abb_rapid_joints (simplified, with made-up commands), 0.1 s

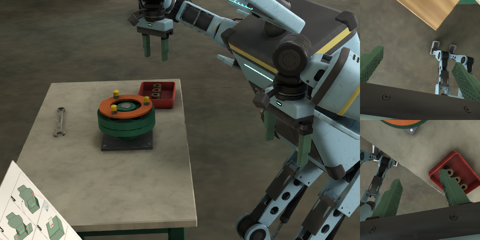R joints 145 70 -82 125 117 -111 31, 359 -324 235, 0 0 -100, 49 -87 0, 60. L joints 154 78 -90 118 -66 115 -134, 362 393 250, 0 0 -100, 0 -100 0, 110. Torso joints 377. Base. Camera 993 1224 817, -38 -82 -44, -90 43 -2
T_ROB_R: MoveAbsJ [145.2,70.3,-82.4,124.7,116.7,-110.6,30.5], v10, fine, tool0;
T_ROB_R: g_MoveTo 59.7;
T_ROB_L: MoveAbsJ [153.8,77.6,-90.1,118.2,-66.0,115.3,-133.9], v10, fine, tool0;
T_ROB_L: g_MoveTo 110.0;
Set_torso [376.8];
Set_base [0.0,0.0,0.0];

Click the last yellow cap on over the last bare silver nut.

Stop;
